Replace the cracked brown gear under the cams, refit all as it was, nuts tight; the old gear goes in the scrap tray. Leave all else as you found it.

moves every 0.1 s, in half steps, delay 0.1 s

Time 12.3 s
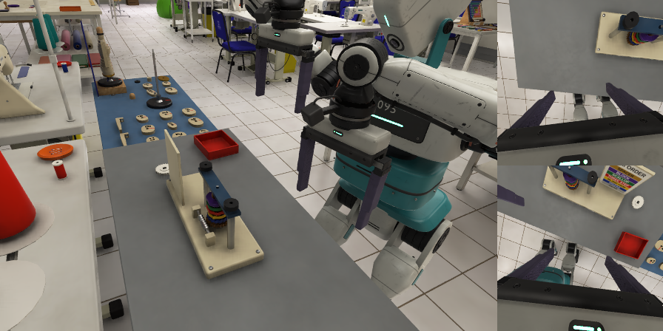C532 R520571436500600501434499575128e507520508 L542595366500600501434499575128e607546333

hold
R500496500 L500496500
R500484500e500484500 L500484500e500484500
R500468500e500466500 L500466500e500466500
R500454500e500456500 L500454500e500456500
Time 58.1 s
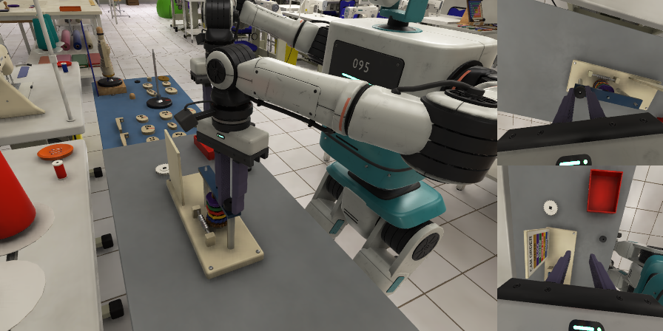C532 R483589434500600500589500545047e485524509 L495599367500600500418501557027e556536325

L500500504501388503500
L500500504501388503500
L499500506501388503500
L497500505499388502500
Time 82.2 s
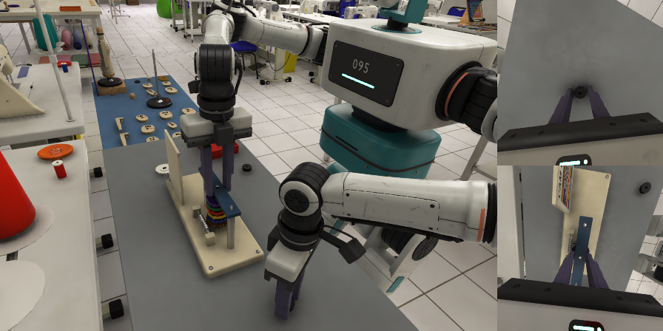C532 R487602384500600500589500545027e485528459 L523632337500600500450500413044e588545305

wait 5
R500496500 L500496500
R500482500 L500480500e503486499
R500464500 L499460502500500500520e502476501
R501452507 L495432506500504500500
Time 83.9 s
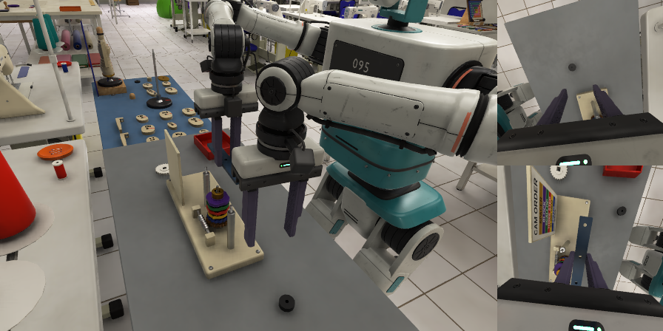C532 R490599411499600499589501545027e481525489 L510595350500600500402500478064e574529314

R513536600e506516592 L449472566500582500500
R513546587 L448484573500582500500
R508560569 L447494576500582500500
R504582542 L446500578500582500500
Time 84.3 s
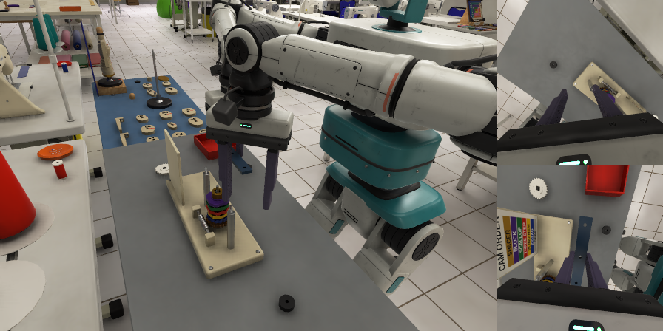C532 R493609431499600499589501545027e482531506 L499590365500600499408500540064e559528325

R503594517 L446502578500582500500
R501588503 L453508568500576500500
R500568500500500500500 L463516553502564501500
R500544500 L477528533502538501500
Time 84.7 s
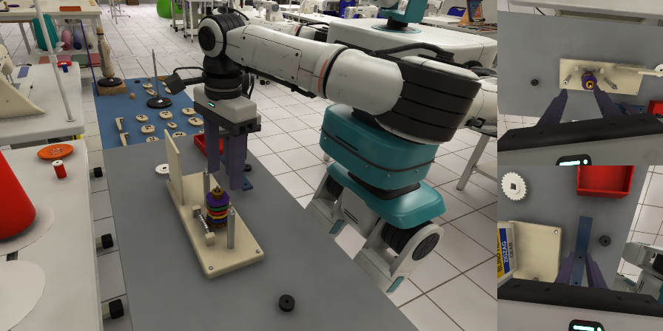C532 R493628435500600500589500545027e481540506 L489591381501600499445501584064e547530338

R500524500 L489534517
R501510498 L495524506
hold
R500500500
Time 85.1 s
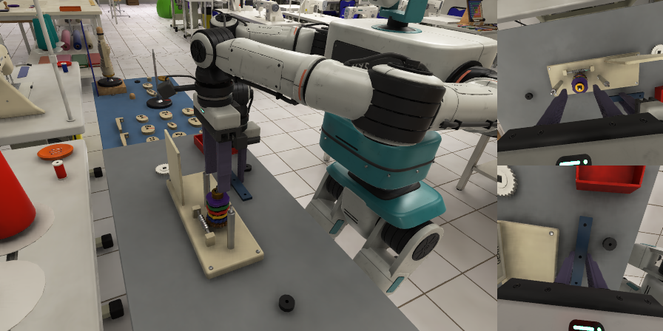C532 R493633435500600500589500545027e480542505 L486596385500600500455500589064e545533339

hold
hold
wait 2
R500500500500500500519 L502518501
L503538499
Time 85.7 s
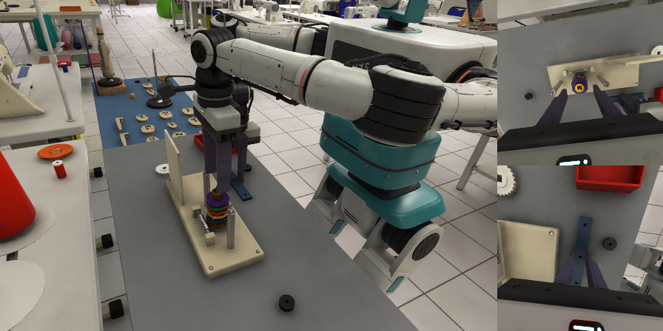C532 R493633435500600500589500545027e480542505 L486598385500600500454500589064e546534339

L501558498
L501570498
L502572501e500530496
R500498500 L500564500e498526499
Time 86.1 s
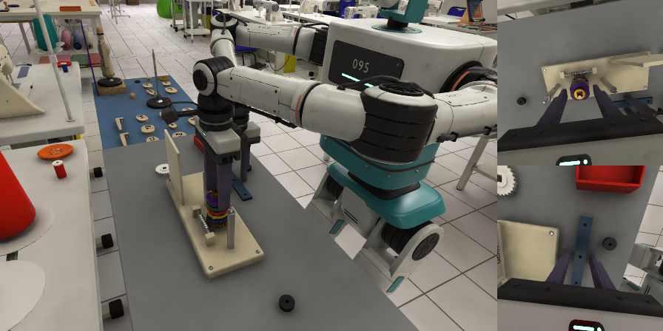C532 R493633435500600500589500545046e480542505 L487612384500600500454500589064e545540338

R500484500e502486501 L500550500e498518499
R498466499500498500524 L500536500499500502460e501514498
R495446502500492500500 L500518500499500502460e501512498
R492432503500480500500 L500506500500500500460e500508500
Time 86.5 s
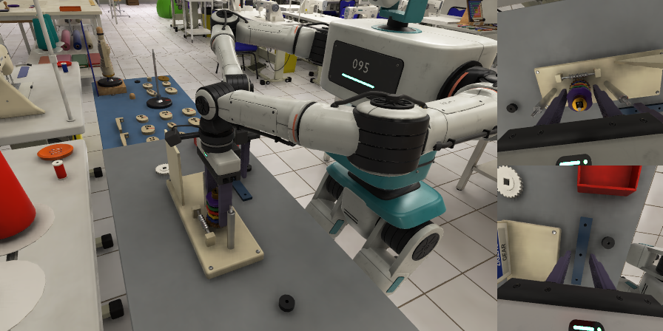C532 R492626435500600500588501547046e481538507 L487620384500600500454500589064e545544338

R488436505500458500500
R486446506500436500500
R482450509502426501500 L499500502500500500490
R480450508502426501500 L500500500500500500490
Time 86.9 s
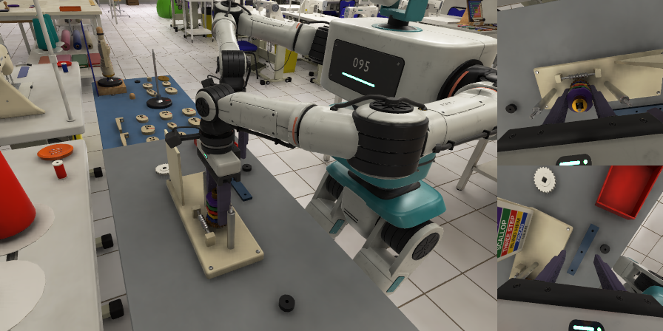C532 R489613436499600500561501579070e483532511 L487620384500600500454500589050e545544338

R480452508500426500500 L500500500500500500490
R479452507500424500500
R480452508502424501500
R480452508502426501500e507482508
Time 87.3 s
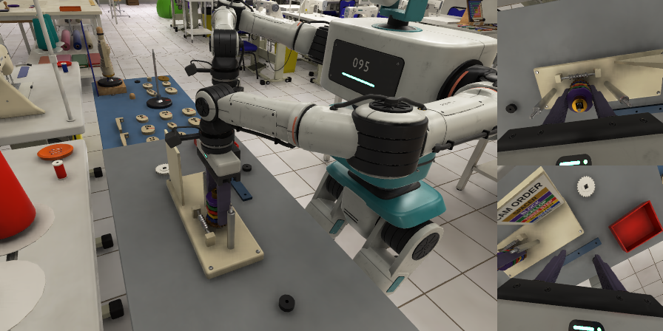C532 R485602438500600500509500600070e484530514 L487620384500600500454500589050e545544338

R480454508500428500500
R480456508500434500500
R486466506502448501500
R492478503502466501500
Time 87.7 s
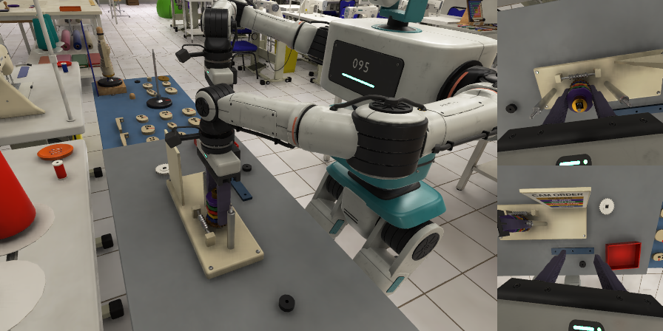C532 R481593440500600500462500593070e486528515 L487620384500600500454500589050e545544338

R496490500500482500500
hold
hold
hold
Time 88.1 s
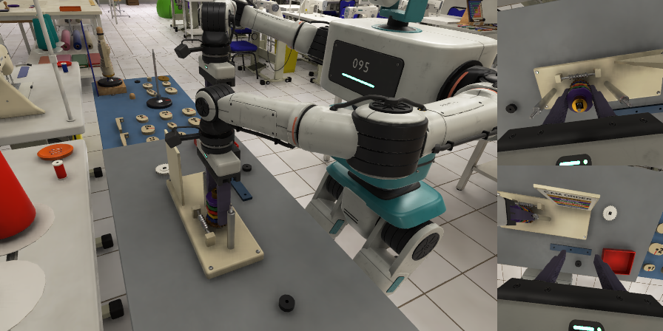C532 R481591440500600500455500589070e486528515 L487620384500600500454500589050e545544338

L500486500
L500470500
L500450500
L500436500
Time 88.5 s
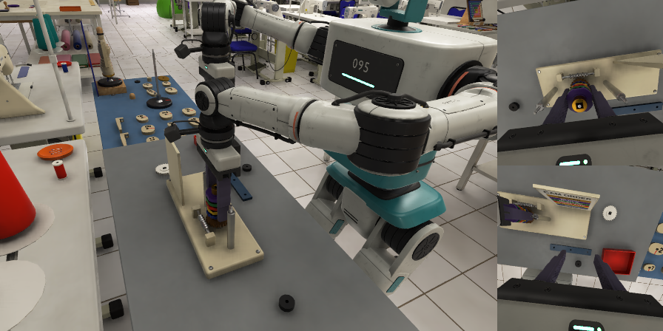C532 R481592440500600500455500589070e486528515 L487614384500600500454500589050e545541338

L499430502
L499430502
L500432500
L501432498
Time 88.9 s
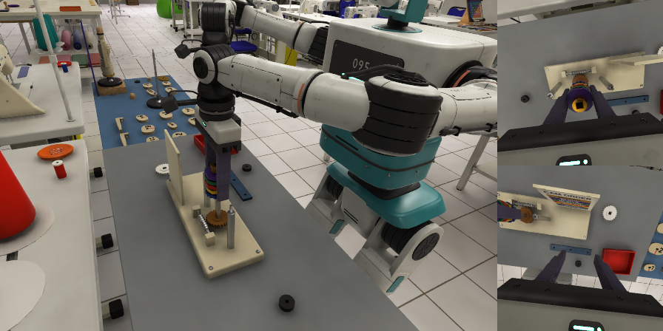C532 R481592440500600500455500589070e486528515 L486599385500600500454500589050e546534339

L507440490
R501500498 L514452480
R502500483 L525472459
R504498464 L536488442
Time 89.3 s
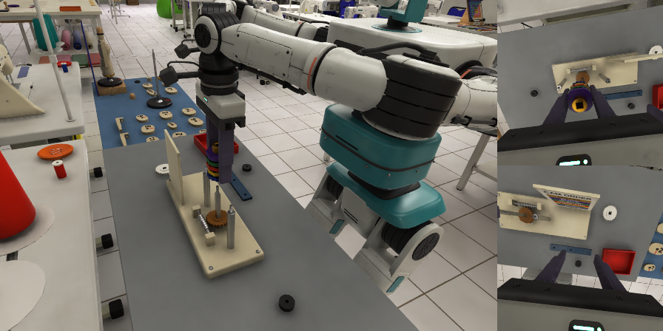C532 R481592439500600500455500589070e485528514 L489589380500600499454500589050e549529335

R507498436 L545496428e553496439
R509498415e484482416 L549498424e557496439
R510498402e486482406 L549500424
R510498398e492486400 L547500423
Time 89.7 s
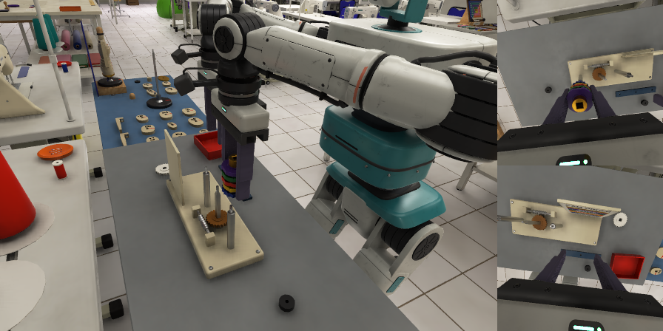C532 R482591422500600500455500589070e482525497 L500588364499600500454500589050e562529322

R510498398 L547498423
R509498397 L549498424
R509498397 L547500427
R510500400 L542500434
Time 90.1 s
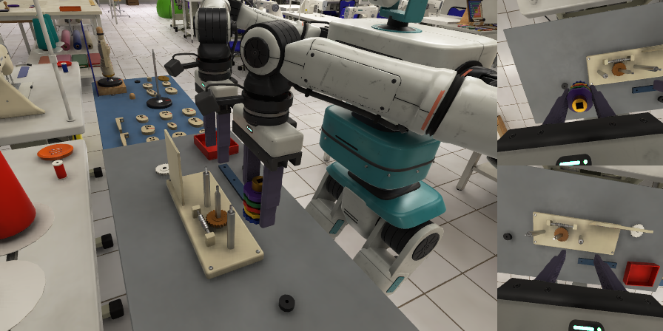C532 R485591399501600501455500589070e482524474 L510588347499600500454500589050e576531312

R509510415 L532498449
R505522436 L521498466
R501532462 L510498485
R499534484 L502500496
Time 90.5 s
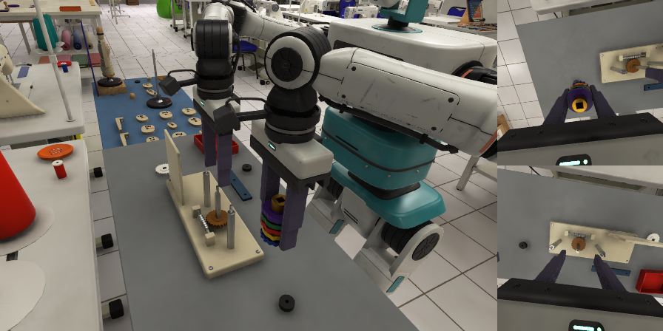C532 R486595385501600501455500589070e485527460 L515588339500600500454500589050e583532308

R500522496
R500508500499500502500
hold
hold
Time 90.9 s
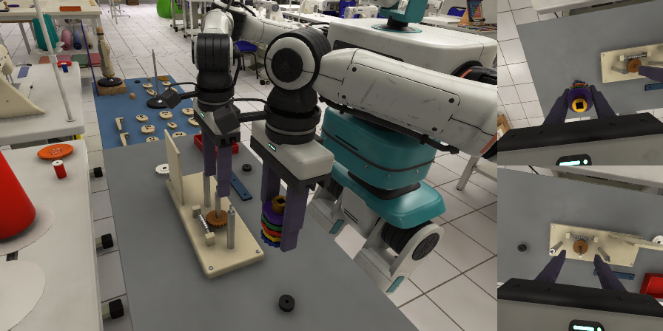C532 R486598384500600500455500589070e485528459 L515588339500600500454500589050e582532308

L500498500
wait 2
R501518503
R501540503
R501566503e495524502
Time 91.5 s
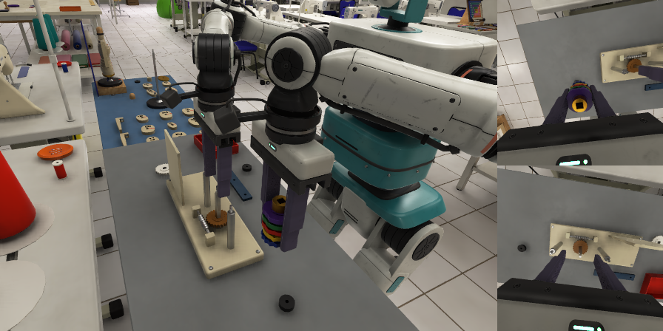C532 R486599384500600500455500589070e485529460 L515588339500600500454500589050e583532308

R499580502
R501580503
R500570500
R500552500
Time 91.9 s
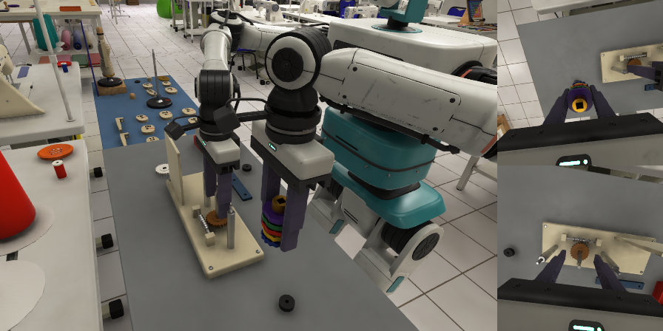C532 R486617385500600500455500589070e484538459 L515588339500600500454500589050e583532308

R500538500
R500520500
hold
hold
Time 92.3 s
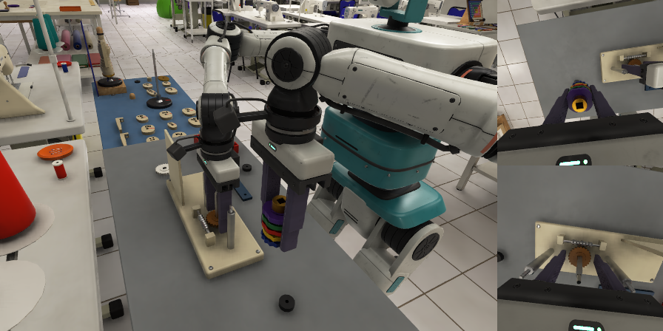C532 R486624385500600500455500589070e484540458 L515588339500600500454500589050e583532308

R500500500500500500460
R500500500500500500460
R502500501500500500460
R502500501500500500460
R499500502500500500490
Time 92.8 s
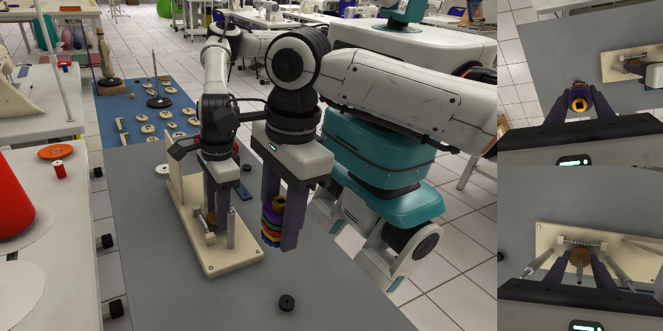C532 R486624384500600500455500589053e484540458 L515588339500600500454500589050e583532308

R499500502500500500490
R499500502500500500490
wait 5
R499480502
R499458502
R499436502
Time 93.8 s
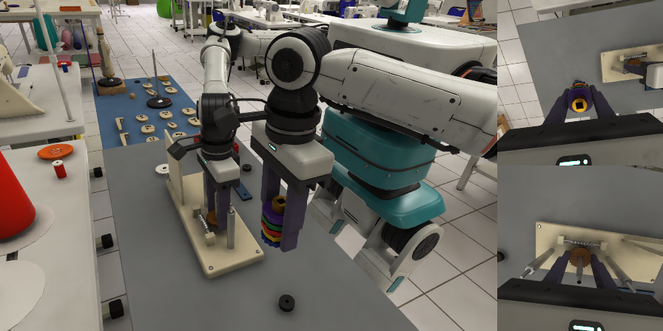C532 R486621384500600499455500589053e484538459 L515588339500600500454500589050e583532308

R499422502
R499416502
R499416502
R498418504
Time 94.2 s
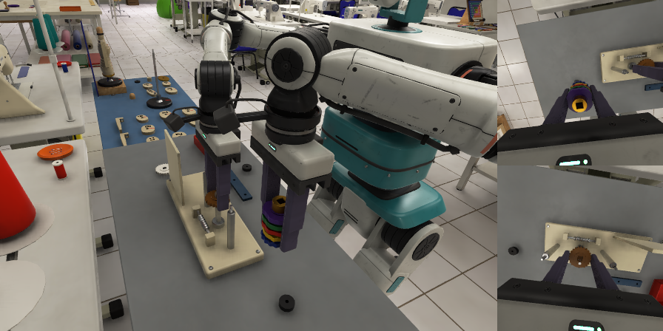C532 R486604384500600500455500589053e485530460 L515588339500600500454500589050e583532308

R498424508
R494442530e499466529
R488466556e490476555
R481484582e483490579
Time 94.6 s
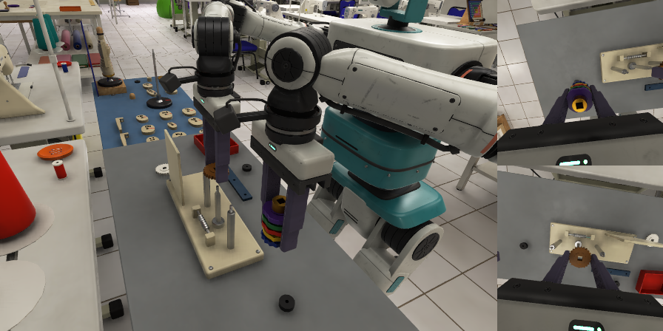C532 R485590389499600500455500589053e484523467 L515588339500600500454500589050e583532308

R474496601501502498500e482498598
R475502608
R477506609
R479512610
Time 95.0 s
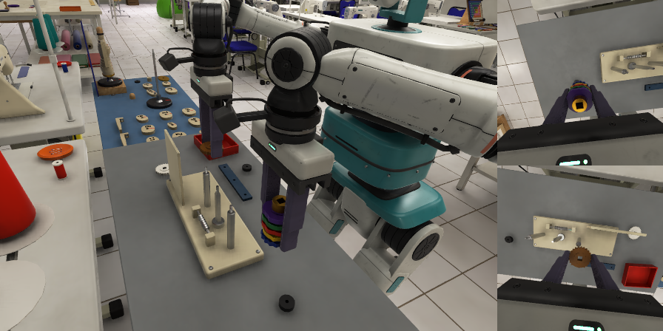C532 R480589411500600499456501590053e481524490 L515588339500600500454500589050e583532308

R483518610503502499500
R489524608
R490530606502502501500e524518599
R492534606
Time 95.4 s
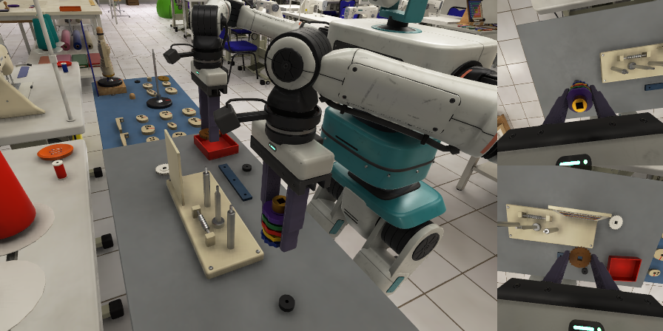C532 R477593432500600499457501590053e483528507 L515588339500600500454500589050e583532308

R494534606
R494536606
R494534606503502499500
R494534606
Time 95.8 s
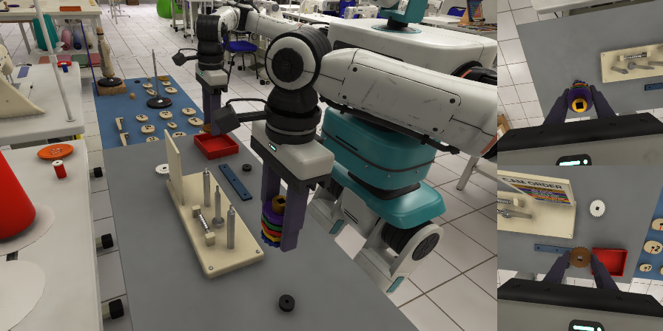C532 R475601458500600499457500590053e495536534 L515588339500600500454500589050e583532308

R495536605500502500500
R495544596
R495552582
R497552552
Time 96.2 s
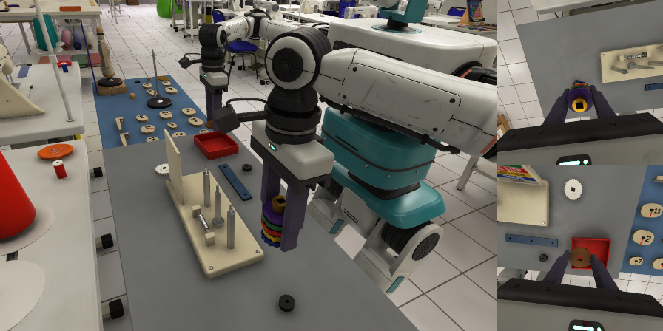C532 R474609478500600499459501591053e506543546 L515588339500600500454500589050e583532308

R497542523
R498524508
hold
hold
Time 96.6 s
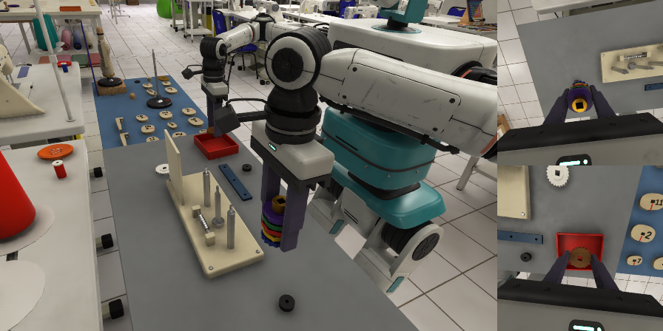C532 R474618485500600500459500591053e511545550 L515588339500600500454500589050e583532308

hold
hold
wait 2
R503518499
R504538497
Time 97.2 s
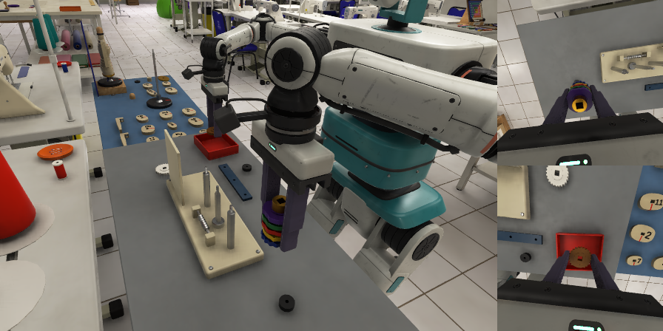C532 R474619485500600500459500591053e511546550 L515588339500600500454500589050e582532308

R503554499
R502558501
R502546501
R501526498500502500513
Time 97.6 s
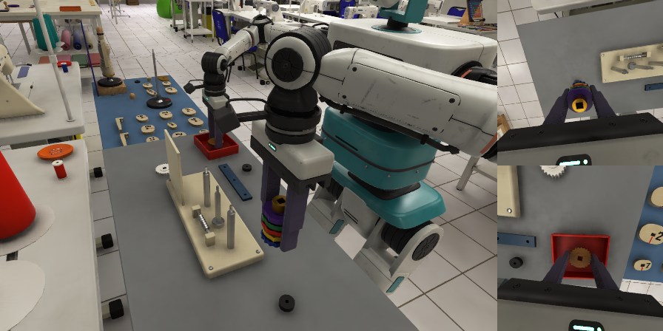C532 R474630485500600500459500591053e510547549 L515588339500600500454500589050e582532308

R500510500
R500502500
hold
hold
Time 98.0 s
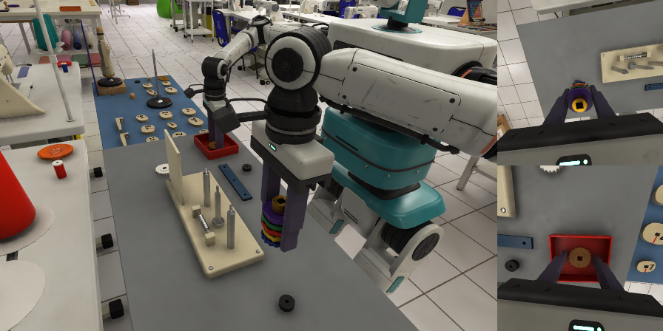C532 R474632485500600500459500591066e509547549 L515588339500600500454500589050e583532308

hold
R500482500
R500462500
R497444496
R491436491500500500504
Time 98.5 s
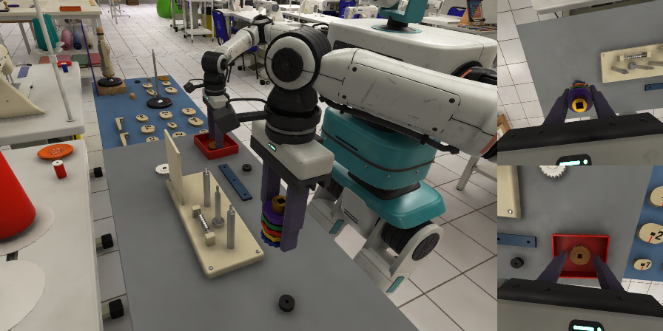C532 R474624484500600500459500591066e510546550 L515588339500600500454500589050e582532308

R473452473e471480477 Le500500500
R453474455500504500500
R436490439502506501500
R428498429500506500500
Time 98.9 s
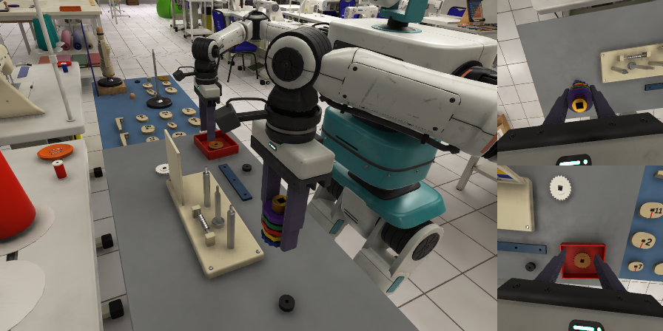C532 R465617476500600500461500592070e501542541 L515588339500600499454500589050e582532308

R425498422500506500500
R425498422500506500500
R424498424499506502500e448488412
R426500428499504502500e458490414
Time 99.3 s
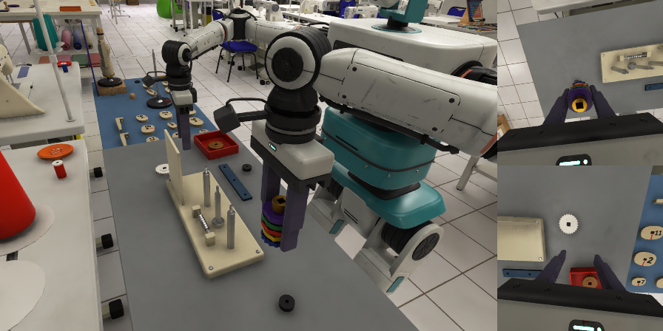C532 R449617459501600500466500594070e487539522 L515588339500600499454500589050e582533308

R437506438499504502500
R452518452499504502500
R470530474
R487534491
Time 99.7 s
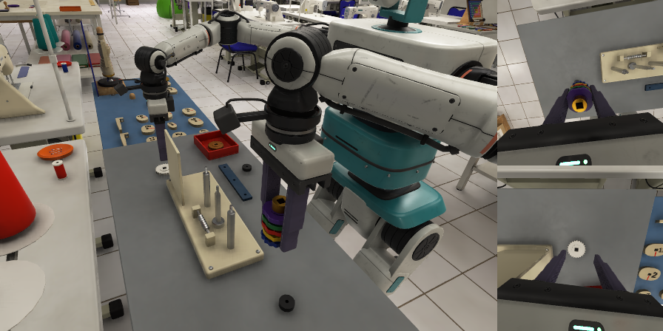C532 R438620448501600500468500595070e481541508 L515588339500600499454500589050e582532308

R496524498
hold
hold
hold
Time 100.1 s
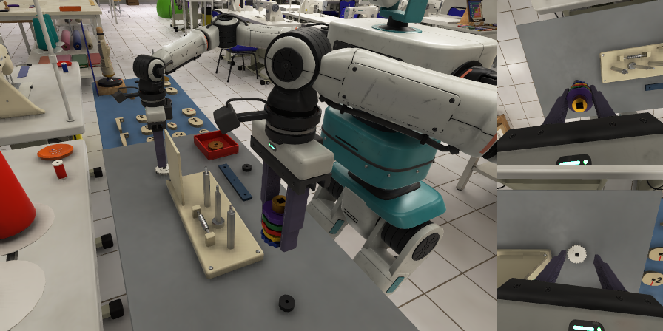C532 R438623448500600500468500595070e481542508 L515588339500600500454500589050e582532308

hold
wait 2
R504510497500498500500
R509520496500494500500
R509530496500492500500
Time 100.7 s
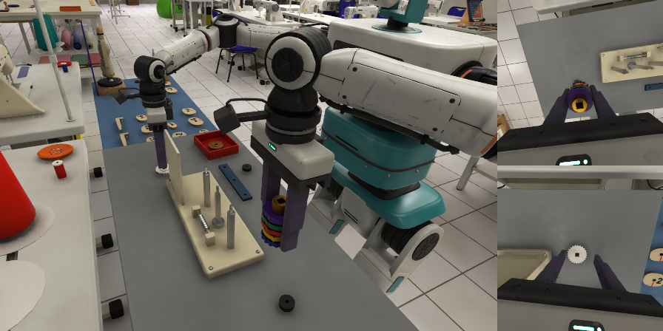C532 R439626447500600500466500594070e481543508 L515588339500600500454500589050e583533308

R506532496500494500500
R506532496500496500500
R503526499
R500514500
